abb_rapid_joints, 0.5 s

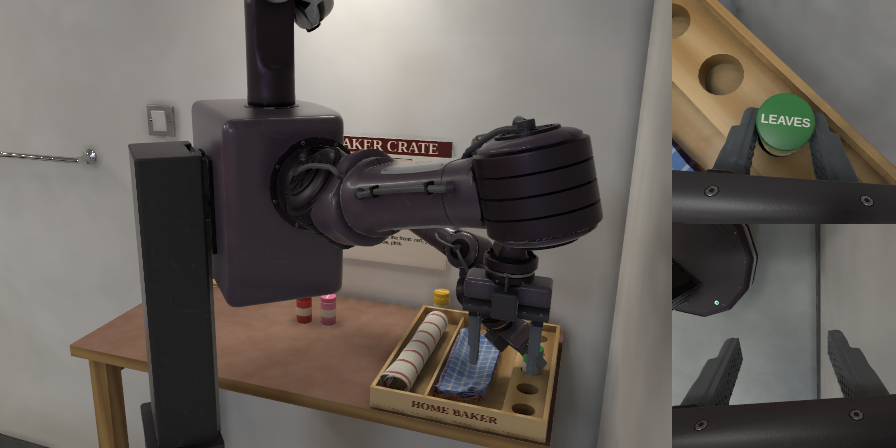R joints 142 73 -134 144 -83 14 107, 302 -270 241, -1 0 -100, 75 -66 -1, 66. L joints 66 19 -96 85 -44 -55 -46, 575 6 57, 64 -1 -77, -1 -100 0, 37. Torso joints 830. Base. Camera -194 -948 672, 33 90 -28, 94 -35 0
T_ROB_R: MoveAbsJ [142.2,73.3,-133.9,143.7,-83.5,13.7,106.8], vmax, fine, tool0;
T_ROB_R: g_MoveTo 65.6;
T_ROB_L: MoveAbsJ [65.7,19.2,-95.7,85.4,-43.9,-55.0,-46.1], vmax, fine, tool0;
T_ROB_L: g_MoveTo 37.3;
Set_torso [829.8];
Set_base [0.0,0.0,0.0];

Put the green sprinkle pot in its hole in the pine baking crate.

T_ROB_L: MoveAbsJ [65.7,19.1,-95.6,85.3,-44.1,-54.9,-46.1], vmax, fine, tool0;
T_ROB_L: g_MoveTo 56.3;
Set_base [-0.1,0.0,0.0];
